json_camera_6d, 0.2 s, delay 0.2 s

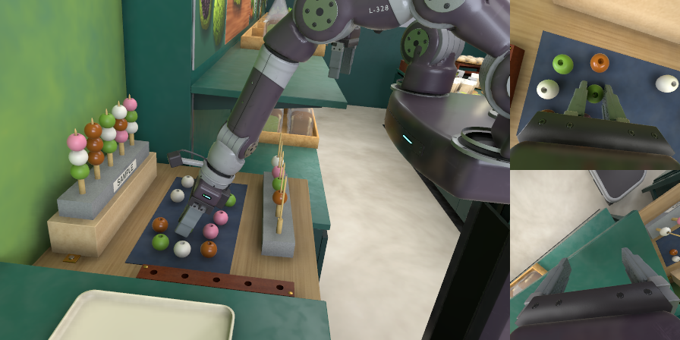R 244 -283 1112, -9 90 42, -50 32 -80, 94. L -147 114 814, -52 78 35, -1 -42 91, 30. Base. Camera 450, 9 -90 -42
{"right": {"position": [0.244, -0.283, 1.112], "rotation": [0.862, 0.281, -0.421, -0.498, 0.324, -0.804], "gripper": 0.094}, "left": {"position": [-0.147, 0.114, 0.814], "rotation": [-0.857, -0.464, -0.226, -0.013, -0.417, 0.909], "gripper": 0.030}, "base": [0.000, 0.000, 0.000]}

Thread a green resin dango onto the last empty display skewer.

{"right": {"position": [0.244, -0.283, 1.112], "rotation": [0.862, 0.282, -0.421, -0.498, 0.323, -0.804], "gripper": 0.094}, "left": {"position": [-0.134, 0.070, 0.793], "rotation": [-0.857, -0.464, -0.225, -0.013, -0.417, 0.909], "gripper": 0.000}, "base": [0.000, 0.000, 0.000]}
